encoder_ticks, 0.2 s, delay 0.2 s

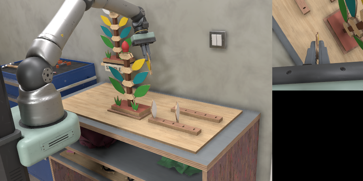R joints -16 50 -17 65 -7 80 -57, 649 9 243, -18 -35 -92, -89 46 0, 4. Torso joints 558. Base. Camera -467 -902 593, 70 63 -33, 65 -76 -8
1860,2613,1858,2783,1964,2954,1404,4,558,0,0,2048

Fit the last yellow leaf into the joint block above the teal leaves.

1698,2558,1818,2899,1853,2977,1429,0,558,0,0,2048
